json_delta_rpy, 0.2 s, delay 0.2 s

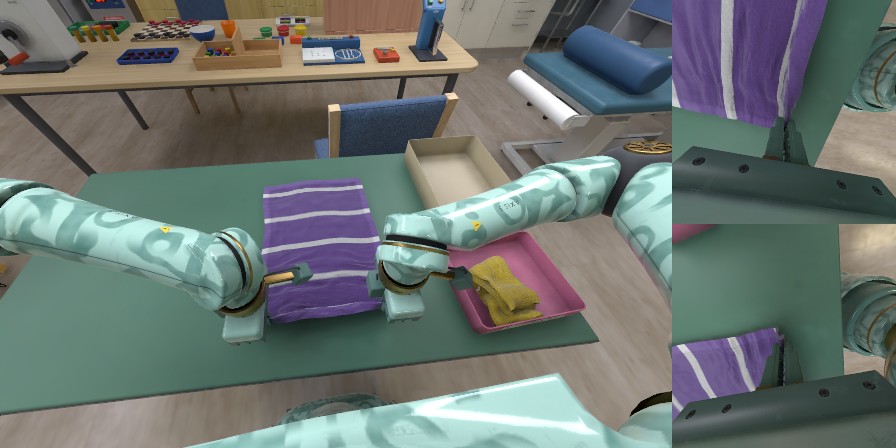R 305 -131 851, 0 0 -100, -100 6 0, 4. L 311 97 849, 1 1 -100, -100 5 -1, 4. Base. Head -9 53. Camera 162 -12 1309, 59 -9 -80, -16 -99 0

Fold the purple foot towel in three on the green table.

{"right": {"position": {"x": 29.1, "y": -0.8, "z": 18.6}}, "left": {"position": {"x": 28.7, "y": -1.8, "z": 19.8}, "grip": 0.03}}
